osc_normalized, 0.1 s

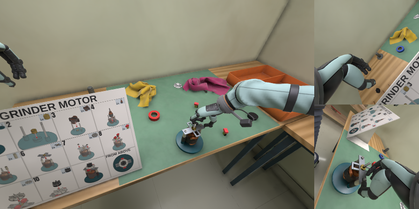R 474 -218 95, 0 0 -100, 34 94 0, 9, tips 14 24 90, 14 55 91, 5 36 62. L 483 307 327, 0 0 -100, -99 -12 0, 23, tips 13 -22 104, 20 -57 105, 5 -57 106. Base. Camera 175 -9 506, 72 -8 -69, -10 -100 2

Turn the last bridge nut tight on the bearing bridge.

[0.000, 0.000, 0.000, 0.000, 0.000, 0.000, 0.91, 0.003, 0.013, 0.000, 0.003, -0.013, 0.000, 0.000, 0.000, 0.000, 0.000, 0.000, 0.000, 0.000, 0.000, 0.000, 0.44, 0.000, 0.000, 0.000, 0.000, 0.000, 0.000, 0.000, 0.000, 0.000, 0.000, 0.000, 0.000]
